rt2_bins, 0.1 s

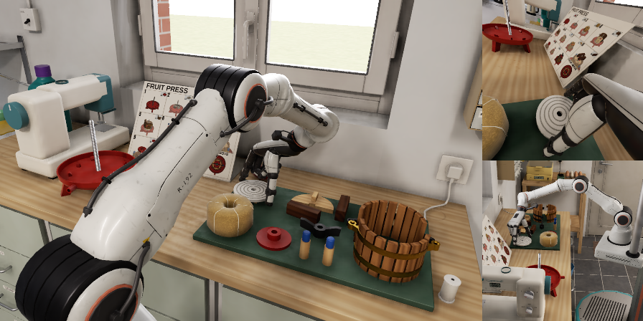R 681 271 38, -29 10 -95, 25 97 2, 93, tips 22 -12 176, 22 142 178, 9 62 106, -14 57 94, -30 55 85. Base. Camera -47 -375 582, 65 63 -42, 71 -71 3

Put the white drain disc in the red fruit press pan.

0 128 128 128 128 128 128 81 128 128 128 128 128 128 128 128 128 128 128 128 128 128 128 128 128 128
